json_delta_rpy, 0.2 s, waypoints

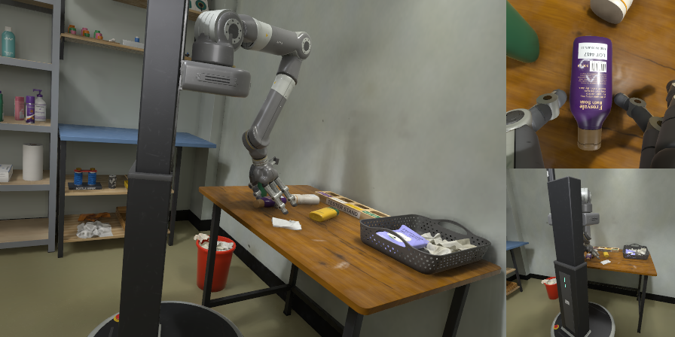R 348 192 779, 35 23 -91, 55 -83 0, 73, tips 0 -49 175, 30 114 166, 0 47 178, -30 119 162. Base. Camera -46 -1096 1162, 23 95 -19, 97 -21 13

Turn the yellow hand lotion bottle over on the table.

{"arm": {"position": {"x": 0.0, "y": 0.1, "z": 0.1}, "rotation": {"roll": 0.1, "pitch": 0.0, "yaw": 0.0}, "grip": 0.49, "thumb": {"thumb_x": 0.0, "thumb_y": -0.3, "thumb_z": 0.0}, "index": {"index_x": 0.0, "index_y": 10.1, "index_z": -8.2}, "ring": {"ring_x": 0.0, "ring_y": 5.2, "ring_z": -4.1}}}
